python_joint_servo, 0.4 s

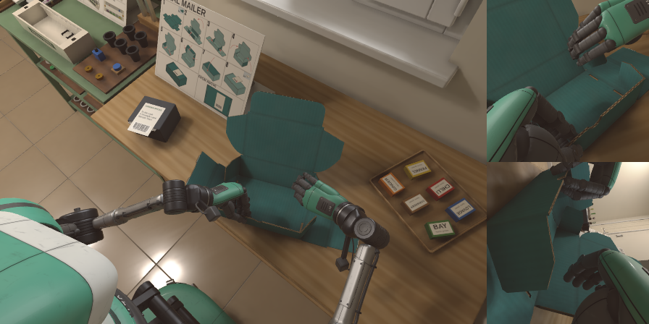R joints 45 26 -23 78 89 -71 -110, 612 -97 57, 56 40 -73, -37 90 21, 78, tips 15 -8 124, 21 84 125, 4 86 125, -12 90 122, -27 88 110. L joints 22 22 -35 128 15 -80 57, 451 4 56, 2 -44 -90, -100 -3 -1, 0, tips 16 -33 124, 21 -47 125, 5 -43 122, -12 -44 120, -28 -49 109. Torso joints 204. Base. Camera 257 -258 870, 33 39 -86, 66 -75 -9
right.servo_j([0.787, 0.450, -0.406, 1.369, 1.560, -1.238, -1.922])
right.gripper.move(0.078)
right.move_thumb(0.015, -0.008, 0.124)
right.move_index(0.021, 0.084, 0.125)
right.move_middle(0.004, 0.086, 0.125)
right.move_ring(-0.012, 0.090, 0.122)
right.move_little(-0.027, 0.088, 0.110)
left.servo_j([0.389, 0.378, -0.611, 2.226, 0.254, -1.392, 0.998])
left.gripper.move(0.000)
left.move_thumb(0.016, -0.033, 0.124)
left.move_index(0.021, -0.047, 0.125)
left.move_middle(0.005, -0.043, 0.122)
left.move_ring(-0.012, -0.044, 0.120)
left.move_little(-0.028, -0.049, 0.109)
torso.move(0.204)
base.move(0.000, 0.000, 0.000)

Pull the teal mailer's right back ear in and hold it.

right.servo_j([0.778, 0.443, -0.408, 1.349, 1.559, -1.230, -1.947])
right.gripper.move(0.071)
right.move_index(0.021, 0.076, 0.125)
right.move_middle(0.004, 0.078, 0.125)
right.move_ring(-0.012, 0.082, 0.122)
right.move_little(-0.028, 0.086, 0.109)
left.servo_j([0.387, 0.379, -0.612, 2.221, 0.258, -1.386, 0.994])
left.move_thumb(0.011, -0.060, 0.113)
left.move_index(0.018, -0.026, 0.114)
left.move_middle(0.005, -0.041, 0.121)
left.move_ring(-0.012, -0.043, 0.120)
